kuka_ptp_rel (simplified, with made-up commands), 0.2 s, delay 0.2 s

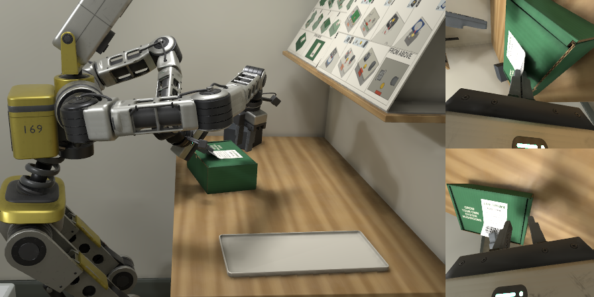R joints 99 27 -90 81 -76 85 34, 505 -72 926, 0 22 -98, 35 -92 -21, 35. L joints 113 -12 -119 107 -109 101 41, 421 9 887, 73 44 -52, -57 -1 -82, 0. Torso joints 307. Base. Camera 8 -1335 1356, 31 90 -31, 95 -31 3

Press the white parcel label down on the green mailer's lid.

R: PTP_REL {A1 0.51, A2 -9.13, A3 -2.21, A4 -6.08, A5 -1.69, A6 1.83, A7 4.95}
L: PTP_REL {A1 -0.02, A2 -0.20, A3 0.05, A4 -0.21, A5 0.08, A6 0.09, A7 -0.09}
L: GRIP(3.8)
